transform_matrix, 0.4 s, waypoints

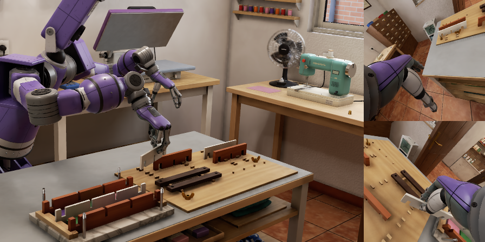R 574 -258 115, 0 -1 -100, 94 -35 0, 1, tips 14 37 125, 24 52 126, 6 55 125, -10 41 57. L 455 302 121, 0 0 -100, -100 0 0, 96, tips 15 12 123, 21 -106 124, 4 -106 125, -13 -107 122. Base. Camera 953 -1802 654, -19 94 -27, 98 21 4
right matrix: 0.347 0.938 -0.001 0.574 0.938 -0.347 -0.014 -0.258 -0.014 0.004 -1.000 0.115; gripper: 0.001; thumb: 0.014 0.037 0.125; index: 0.024 0.052 0.126; middle: 0.006 0.055 0.125; ring: -0.010 0.041 0.057
left matrix: 0.001 -1.000 -0.002 0.455 -1.000 -0.001 0.000 0.302 0.000 0.002 -1.000 0.121; gripper: 0.096; thumb: 0.015 0.012 0.123; index: 0.021 -0.106 0.124; middle: 0.004 -0.106 0.125; ring: -0.013 -0.107 0.122
base: 0.000 0.000 0.000

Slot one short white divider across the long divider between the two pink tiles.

right matrix: -0.137 0.991 0.004 0.545 0.990 0.137 -0.026 -0.351 -0.026 0.001 -1.000 0.133; gripper: 0.000; thumb: 0.017 0.050 0.121; index: 0.022 0.046 0.124; middle: 0.006 0.050 0.123; ring: -0.010 0.043 0.056
left matrix: 0.002 -1.000 -0.002 0.455 -1.000 -0.002 0.001 0.302 -0.001 0.002 -1.000 0.121
